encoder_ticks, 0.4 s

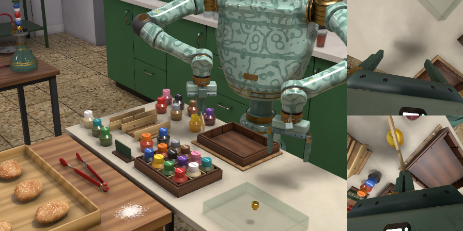R joints 78 34 -108 118 91 -88 82, 330 -124 120, 0 -1 -100, -55 83 -1, 3. L joints 74 45 -94 87 102 -86 69, 485 276 119, 0 0 -100, 0 -100 0, 110. Torso joints 424. Base. Camera 1941 694 916, -79 -46 -41, -50 86 0
2932,2440,821,3395,3082,1043,2982,3,2892,2563,982,3033,3206,1075,2829,110,424,0,0,2048

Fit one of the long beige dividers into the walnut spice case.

2918,2228,824,3319,3103,1011,2849,0,2892,2564,982,3033,3206,1075,2828,110,424,0,0,2048
